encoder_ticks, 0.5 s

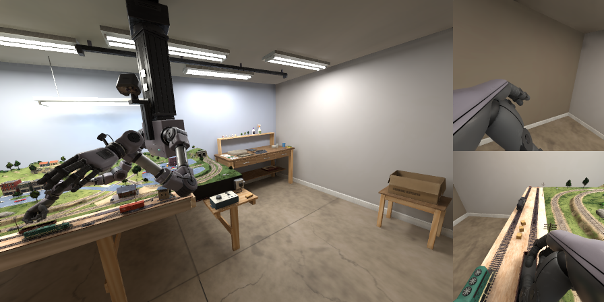R joints 32 12 64 20 -54 38, 685 -342 53, 23 50 -84, 83 -55 -10, 4, tips 15 33 108, 22 60 110, 5 44 74, -11 40 66, -27 37 59. L joints 23 40 125 11 -82 81, 568 432 428, 73 -22 -65, -51 -81 -30, 96, tips 15 12 123, 26 -105 124, 5 -106 125, -16 -106 122, -40 -102 103. Torso joints 784. Base. Camera 599 1059 566, -77 -61 -19, -61 79 -6
2409,2188,2774,2275,1435,2484,4,15,33,108,22,60,110,5,44,74,-11,40,66,-27,37,59,2314,2502,3474,2172,1117,2967,96,15,12,123,26,-105,124,5,-106,125,-16,-106,122,-40,-102,103,784,0,0,2048

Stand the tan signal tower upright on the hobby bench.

2339,2272,3030,2316,1275,2587,4,16,32,108,22,60,110,5,44,74,-11,40,66,-27,37,59,2315,2501,3474,2171,1116,2967,96,15,12,123,26,-105,124,5,-106,125,-16,-106,122,-40,-102,103,784,0,0,2048
